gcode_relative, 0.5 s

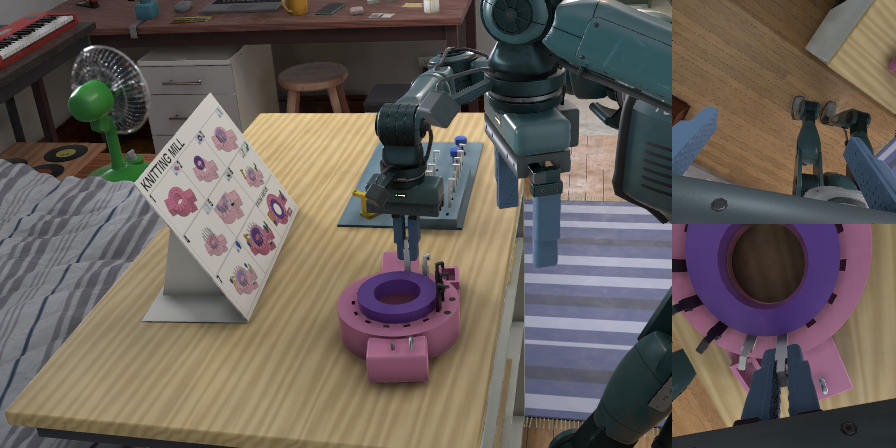R 430 -154 97, 2 2 -100, 91 -41 1, 8. L 387 331 388, 0 0 -100, 0 -100 0, 110. Base. Camera 608 1077 800, -5 -89 -46, -99 11 -10

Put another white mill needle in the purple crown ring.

T1 G91 G1 X-0.1 Y0.0 Z-12.7 A0.0 B0.0 C0.0 S5.3
